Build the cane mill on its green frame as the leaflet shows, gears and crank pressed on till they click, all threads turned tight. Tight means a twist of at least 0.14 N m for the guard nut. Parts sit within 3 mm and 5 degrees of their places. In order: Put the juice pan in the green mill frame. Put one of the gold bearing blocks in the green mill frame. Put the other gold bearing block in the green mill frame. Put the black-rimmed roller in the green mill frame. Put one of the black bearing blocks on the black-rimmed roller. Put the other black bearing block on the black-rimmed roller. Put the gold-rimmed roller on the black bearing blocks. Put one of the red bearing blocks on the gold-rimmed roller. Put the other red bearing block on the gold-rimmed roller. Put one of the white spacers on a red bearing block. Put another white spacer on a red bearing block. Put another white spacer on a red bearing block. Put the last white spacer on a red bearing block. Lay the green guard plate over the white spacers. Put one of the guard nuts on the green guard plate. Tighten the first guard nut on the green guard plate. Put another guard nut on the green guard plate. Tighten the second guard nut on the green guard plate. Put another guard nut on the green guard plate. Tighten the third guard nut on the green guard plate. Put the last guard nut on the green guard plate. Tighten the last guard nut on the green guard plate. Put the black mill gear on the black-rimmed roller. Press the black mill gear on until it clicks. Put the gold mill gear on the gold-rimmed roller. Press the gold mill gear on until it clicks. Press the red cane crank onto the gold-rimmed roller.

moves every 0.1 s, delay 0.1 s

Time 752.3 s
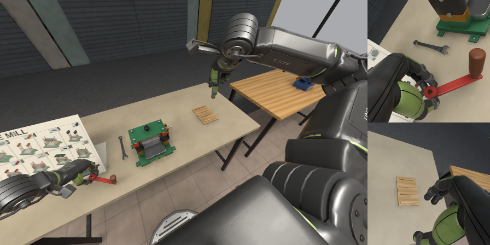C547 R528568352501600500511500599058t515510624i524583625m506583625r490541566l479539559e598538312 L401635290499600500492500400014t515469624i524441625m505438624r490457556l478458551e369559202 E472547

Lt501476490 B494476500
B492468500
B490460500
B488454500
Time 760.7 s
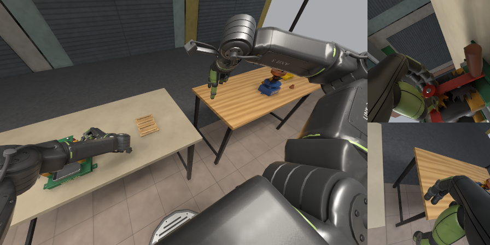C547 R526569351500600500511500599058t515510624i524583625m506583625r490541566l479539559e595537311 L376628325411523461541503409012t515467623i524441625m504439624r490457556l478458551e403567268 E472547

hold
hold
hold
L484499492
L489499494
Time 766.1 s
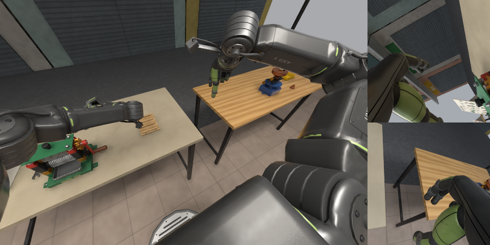C547 R527567351500600500511500599058t515510624i524583625m506583625r490541566l479539559e598537311 L396592336412521458543504410096t515513623i524394624m506393625r490460566l479461559e415547275 E472547

hold
hold
hold
hold
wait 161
done
